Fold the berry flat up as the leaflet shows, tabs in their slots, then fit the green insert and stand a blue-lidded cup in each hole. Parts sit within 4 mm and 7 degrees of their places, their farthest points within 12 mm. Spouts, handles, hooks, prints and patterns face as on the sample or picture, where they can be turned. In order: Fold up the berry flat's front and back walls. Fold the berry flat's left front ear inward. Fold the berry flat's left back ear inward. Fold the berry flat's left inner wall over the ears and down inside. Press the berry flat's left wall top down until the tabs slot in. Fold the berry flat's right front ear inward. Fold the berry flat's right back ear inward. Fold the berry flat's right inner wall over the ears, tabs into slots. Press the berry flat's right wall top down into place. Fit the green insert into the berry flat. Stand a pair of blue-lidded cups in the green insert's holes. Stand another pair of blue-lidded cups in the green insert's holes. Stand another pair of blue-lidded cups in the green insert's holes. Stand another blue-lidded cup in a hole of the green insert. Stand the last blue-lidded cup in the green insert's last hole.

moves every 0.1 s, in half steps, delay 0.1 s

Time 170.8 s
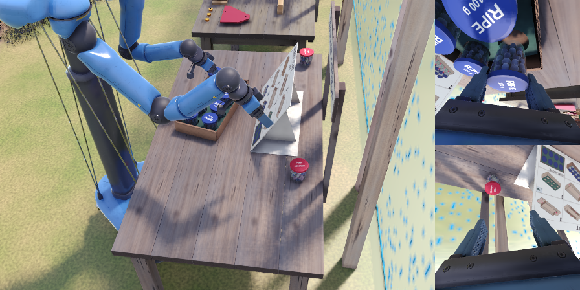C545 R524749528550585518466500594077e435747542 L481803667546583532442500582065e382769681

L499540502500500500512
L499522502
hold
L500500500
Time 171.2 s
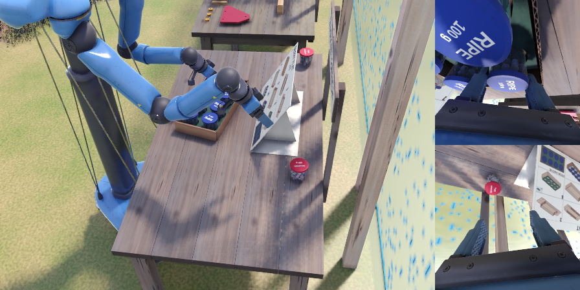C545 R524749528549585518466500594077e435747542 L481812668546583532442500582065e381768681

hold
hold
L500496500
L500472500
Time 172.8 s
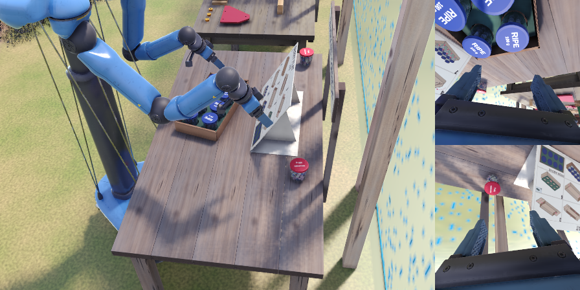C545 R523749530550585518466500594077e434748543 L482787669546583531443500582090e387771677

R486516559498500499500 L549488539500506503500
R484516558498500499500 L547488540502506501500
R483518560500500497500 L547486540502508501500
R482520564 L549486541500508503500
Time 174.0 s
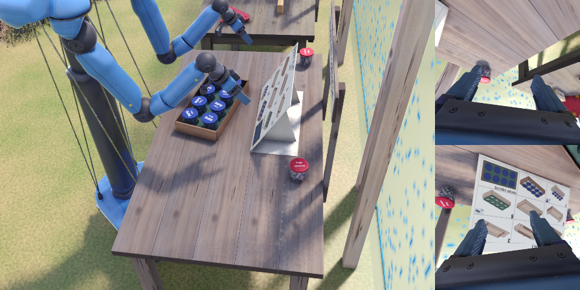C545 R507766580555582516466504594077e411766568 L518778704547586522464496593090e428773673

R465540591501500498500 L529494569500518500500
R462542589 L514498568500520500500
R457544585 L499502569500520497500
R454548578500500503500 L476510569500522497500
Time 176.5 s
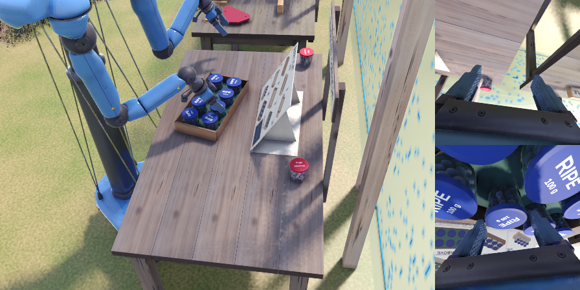C545 R483808617550585518466500594080e383774571 L494787739556583495509500600090e420773682

hold
hold
R498498499500500500481
hold
hold
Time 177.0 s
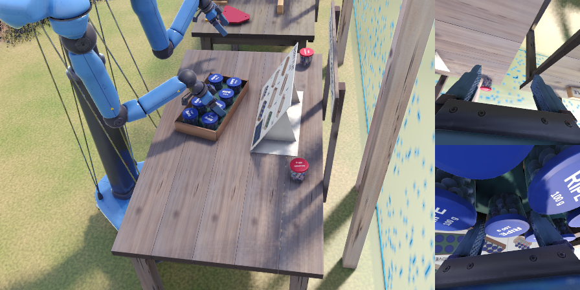C545 R483811617550585518466500594080e383774571 L494787739556583495509500600090e420773682

hold
hold
hold
hold
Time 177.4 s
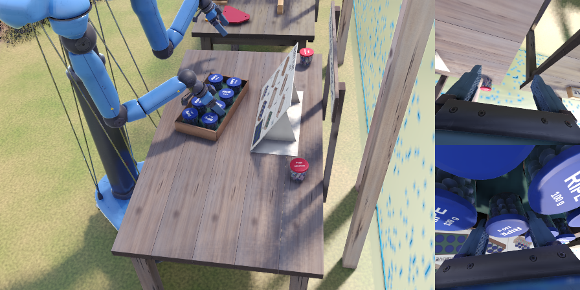C545 R483811617550585518466500594067e383774571 L494787739556583495509500600090e420773682

R500496500
R502492501
R503492502
R504498505
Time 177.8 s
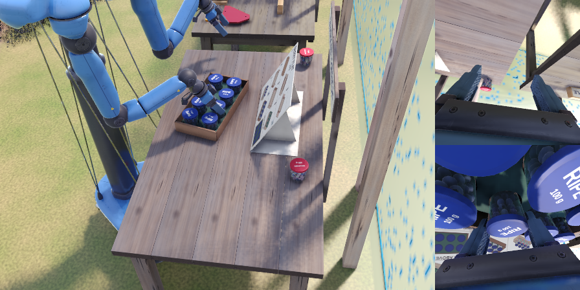C545 R483811617550585518466500594065e383774571 L494787739556583495509500600090e420773682

R502504504
R502506501500500500513
hold
hold
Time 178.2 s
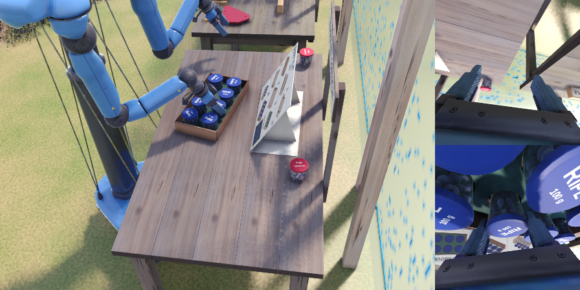C545 R483811618550585518466500594065e384774571 L494787739556583495509500600090e420773682

hold
hold
hold
R500496500
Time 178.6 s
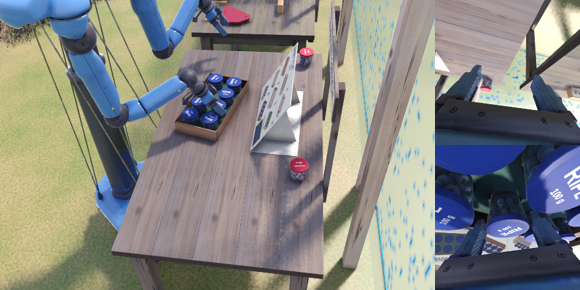C545 R483811618550585518466500594078e384774571 L494787739556583495509500600090e420773682

R500472500
R498444499500500500506
R493422490
R487410480500500500507
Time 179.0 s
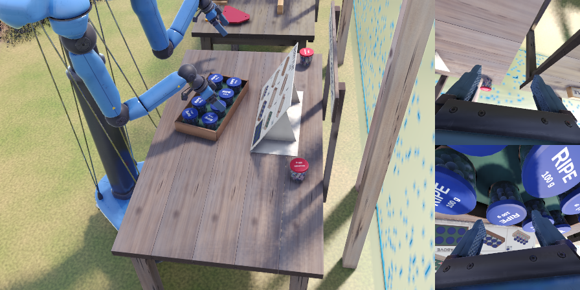C545 R483803617550585518466500594084e384774572 L494787739556583495509500600090e420773682

R483422475
R483444475
R490470483
hold
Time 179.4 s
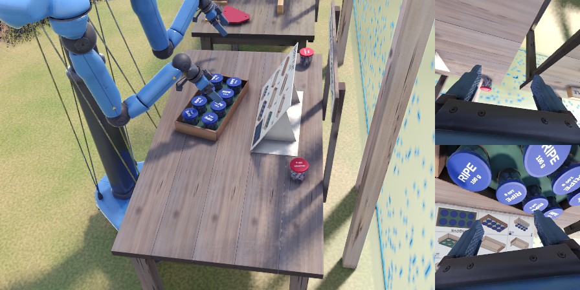C545 R480788612550585518466500594090e385773572 L494787739556583495509500600090e420773682

hold
hold
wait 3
R501500498
hold
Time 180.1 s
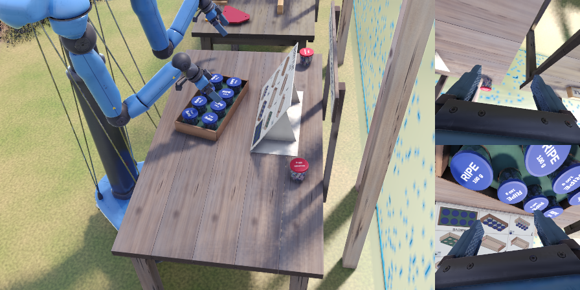C545 R480788612550585518466500594090e385773572 L494787739556583495509500600090e420773682

hold
hold
hold
hold
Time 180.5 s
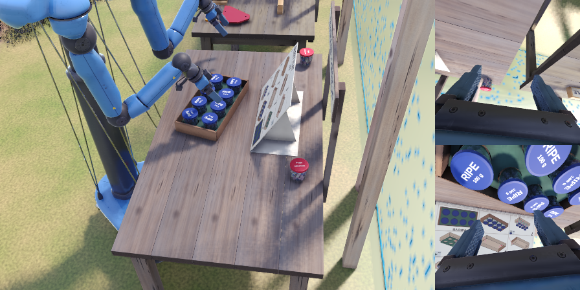C545 R480788612550585518466500594090e385773572 L494787739556583495509500600090e420773682

hold
hold
hold
hold
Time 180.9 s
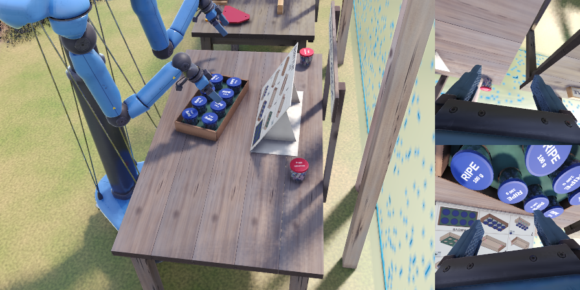C545 R480788612550585518466500594090e385773572 L494787739556583495509500600090e420773682

done
